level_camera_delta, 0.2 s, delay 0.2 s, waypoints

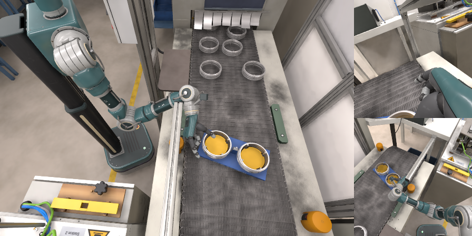R 97 685 273, 62 58 -52, -64 0 -77, 68, tips 15 -11 123, 15 101 124, 6 43 74, -10 40 67, -21 39 60. Base. Camera 1660, -2 86 51, 100 3 0

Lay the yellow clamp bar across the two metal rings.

R440460530479487494471t500520501i500477501m500500501r500500499l500500499 B500499500
